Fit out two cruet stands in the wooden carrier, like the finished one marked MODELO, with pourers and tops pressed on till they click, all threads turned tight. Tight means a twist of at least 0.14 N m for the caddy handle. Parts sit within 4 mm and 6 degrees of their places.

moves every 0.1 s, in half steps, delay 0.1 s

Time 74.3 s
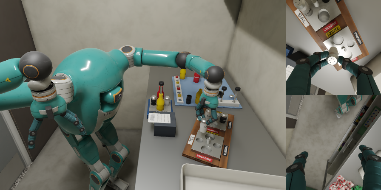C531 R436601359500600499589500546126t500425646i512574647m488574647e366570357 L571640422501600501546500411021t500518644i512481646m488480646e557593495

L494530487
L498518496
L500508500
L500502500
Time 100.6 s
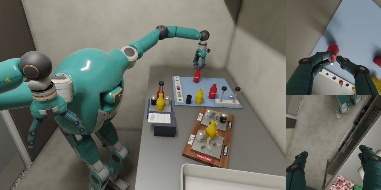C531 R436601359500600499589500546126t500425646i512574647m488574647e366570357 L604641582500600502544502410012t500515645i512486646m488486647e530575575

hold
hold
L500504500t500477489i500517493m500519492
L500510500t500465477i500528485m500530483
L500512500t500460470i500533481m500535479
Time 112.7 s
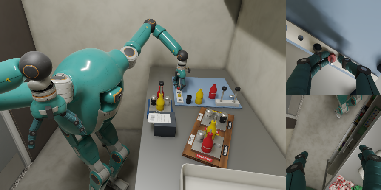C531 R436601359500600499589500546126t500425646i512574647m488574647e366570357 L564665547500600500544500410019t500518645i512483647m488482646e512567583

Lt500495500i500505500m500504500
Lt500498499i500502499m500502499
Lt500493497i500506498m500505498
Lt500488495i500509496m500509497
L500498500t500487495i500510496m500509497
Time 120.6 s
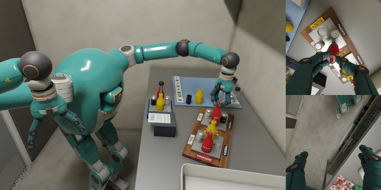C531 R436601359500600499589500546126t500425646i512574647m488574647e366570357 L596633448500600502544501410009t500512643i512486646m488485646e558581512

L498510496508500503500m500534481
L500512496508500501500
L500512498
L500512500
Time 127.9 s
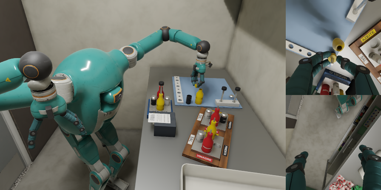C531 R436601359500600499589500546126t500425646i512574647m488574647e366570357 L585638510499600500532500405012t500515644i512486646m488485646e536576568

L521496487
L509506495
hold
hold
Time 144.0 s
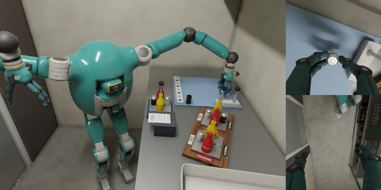C531 R387601408500600499600500498126t500425646i512574647m488574647e325570440 L633660529501600500520500402023t500520645i512480646m488480647e572574555

L379478515e432440567
L377476497500502502500e436446552
L378476479e442456537
L384476458e455464524
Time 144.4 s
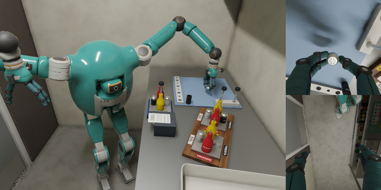C531 R387601408500600499600500498126t500425646i512574647m488574647e325570440 L607654530501600500519500402023t500520645i512480646m488480647e557560570

L390478441e471476512
L401480432e486486504
L411484432500500502500e500494496
L426488441e509500491
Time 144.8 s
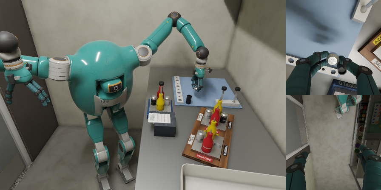C531 R387602407500600499600500498126t500425646i512574647m488574647e325570440 L584649517500600500519500402023t500520645i512480646m488480647e550554573

L442496451
L459506465
L475512479
L489510489
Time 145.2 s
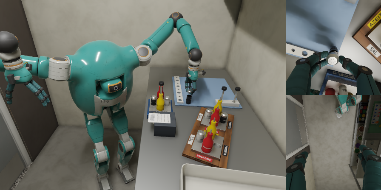C531 R387601407500600499600500498126t500425646i512574647m488574647e325570440 L573649508500600500519500402023t500520645i512480646m488480647e552555570

hold
hold
L500500502
hold
hold
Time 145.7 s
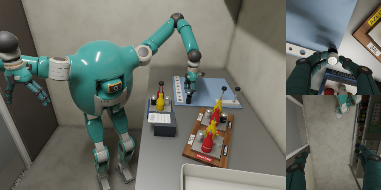C531 R387601407500600499600500498126t500425646i512574647m488574647e325570440 L572650507500600500519500402023t500520645i512480646m488480647e553555570

hold
L504506501500500502500
L508510501503500506500
L506514501503500506500
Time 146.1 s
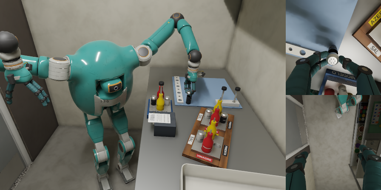C531 R387601407500600499600500498126t500425646i512574647m488574647e325570440 L573651507498600500519501402023t500520645i512480646m488480647e554555570

L502512502
L502510500
L500508500
L500508500
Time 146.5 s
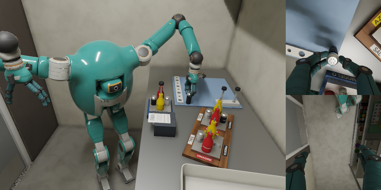C531 R387601408500600499600500498126t500425646i512574647m488574647e325570440 L573653507497600501519502402023t500520645i512480646m488480647e556557568

L500508500
hold
L500504500
L500502500
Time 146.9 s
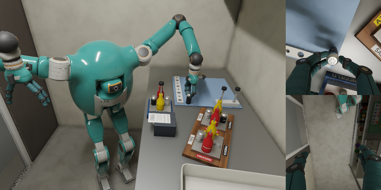C531 R387601407500600499600500498126t500425646i512574647m488574647e325570440 L573655507497600501519502402023t500520645i512480646m488480647e556557568

hold
hold
L500506500t500477490i500518493m500520492
L500510500t500464479i500530486m500531485
L500514500t500459472i500534482m500536480
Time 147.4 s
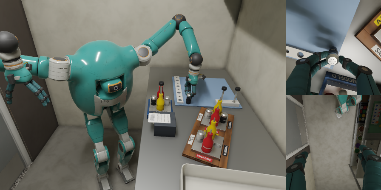C531 R387601408500600499600500498126t500425646i512574647m488574647e325570440 L573655507497600501519502402022t500520645i512481646m488480646e556557568

L500518500t500459473
L500522500i500534483
L500526502t500460473m500535482
L500530502
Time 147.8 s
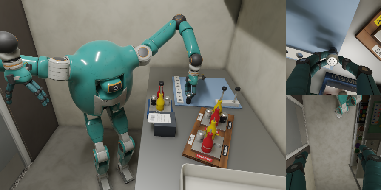C531 R387602408500600499600500498126t500425646i512574647m488574647e325569440 L573656507497600501519502402020t500518644i512481645m488480645e557557567

L500534502
L500534502
hold
hold
L499512504
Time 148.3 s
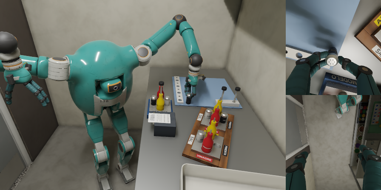C531 R386602408500600499600500498126t500425646i512574647m488574647e325570440 L574656507497600501519502402020t500517643i512481645m488480645e557558567

L499492504
L500476500498502502500
L501458490498506500500
L502450468500518500500e508512501
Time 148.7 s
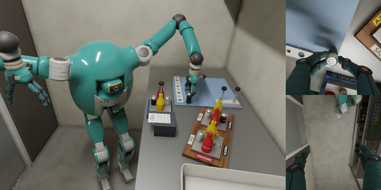C531 R387601408500600499600500498126t500425646i512574647m488574647e325570440 L574653507496600501518502402020t500517643i512480646m488479646e556557568

L507450443500532500500
L510450418500546500500
L512446402500556500500
L513446392500562500500
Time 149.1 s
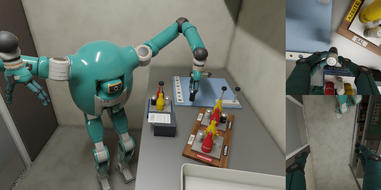C531 R387601408500600499600500498126t500425646i512574647m488574647e325570440 L575641493497600502491502400020t500517643i512480646m488479646e561561564

L514446387500564500500
L512446386500564500500
L512446386500564500500e546562380
L512446388502564498500e529544372
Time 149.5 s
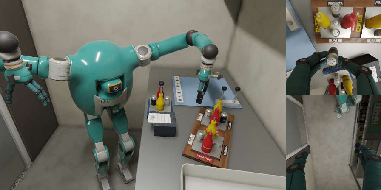C531 R387601408500600499600500498126t500425646i512574647m488574647e325570440 L579630469498600503446501416020t500517643i512480646m488479646e576576545

L512446388502564498500e514526367
L512446386500566500500e498498371
L512448386500566500500e481470379
L512452388500566498500e468452389
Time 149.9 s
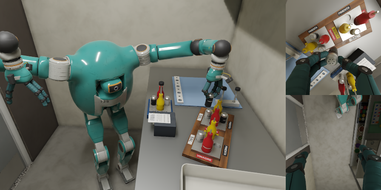C531 R387602407500600499600500498126t500425646i512574647m488574647e325570440 L582618444499600504413501451020t500517643i512480646m488479646e579581517

Re499494504 L511460392498564498500t500462475i500536481e457450394
L512486400498560498500e458472402
L513518410500554500500e457500413
Re500504498 L513556426500544500500
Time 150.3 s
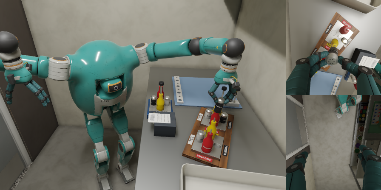C531 R387602407500600499600500498126t500425646i512574647m488574647e325569441 L585612422502600504400502495020t500517643i512480646m488479646e571573493

L511586442498532498500
L507606461498522498500
L505600475498514498500
L503592488
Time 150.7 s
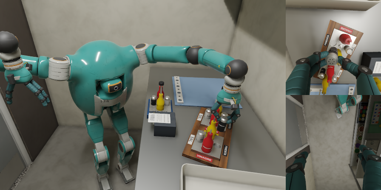C531 R387601407500600499600500498126t500425646i512574647m488574647e325570440 L586630411503600503402502517020t500517643i512480646m488479646e567580481

L501576496500502500500
L500556498
L500538500
L500518500
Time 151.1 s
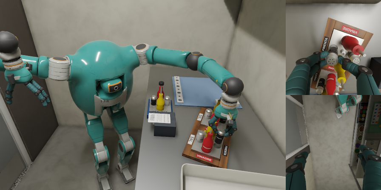C531 R387601407500600499600500498126t500425646i512574647m488574647e325569440 L587644409503600503402502519020t500517643i512480646m488479646e567588480

hold
L500502500498502500500
hold
L500500500500500500500
